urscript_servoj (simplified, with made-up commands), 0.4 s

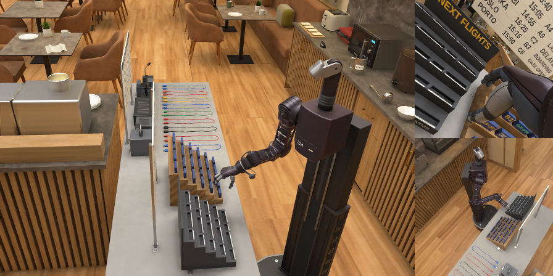R joints -20 16 -6 131 -22 -69 45, 376 -237 189, 25 -13 -96, 85 -45 28, 63, tips 13 1 105, 20 75 105, 5 78 105, -9 34 56, -18 33 50. Torso joints 905. Base. Camera 1283 876 1379, -49 -68 -54, -83 56 4
servoj([-0.3430, 0.2870, -0.1081, 2.2866, -0.3922, -1.2108, 0.7848])
rq_move(55)
set_thumb([0.013, 0.001, 0.105])
set_index([0.020, 0.075, 0.105])
set_middle([0.005, 0.078, 0.105])
set_ring([-0.009, 0.034, 0.056])
set_little([-0.018, 0.033, 0.050])
set_torso([0.905])
set_base([0.000, 0.000, 0.0000])

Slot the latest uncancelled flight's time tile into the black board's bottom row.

servoj([-0.4558, 0.5259, 0.1802, 2.2839, -0.0522, -1.1109, 0.7827])
rq_move(162)
set_thumb([0.013, 0.019, 0.105])
set_index([0.020, 0.056, 0.105])
set_middle([0.005, 0.059, 0.105])
set_little([-0.017, 0.033, 0.051])
set_base([0.000, 0.000, 0.0001])
